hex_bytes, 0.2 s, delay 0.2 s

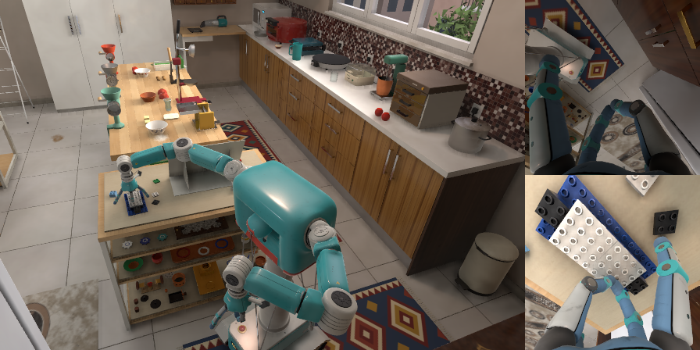R -625 1138 1419, 1 100 0, 42 0 -91, 0, tips 0 -4 122, 75 0 122, 0 4 122, -84 0 118. L -40 1002 670, 0 100 -1, 44 -1 -90, 0, tips 0 6 122, 87 0 116, 0 -5 122, -86 0 116. Base. Camera 1202, 2 56 83, 100 -4 0

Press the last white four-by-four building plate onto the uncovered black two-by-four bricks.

7F87FF854800800800FFF80079784083A8007E880088D8677E08007EA800800800800800800FFD800800800800800800800800800800800800800800800
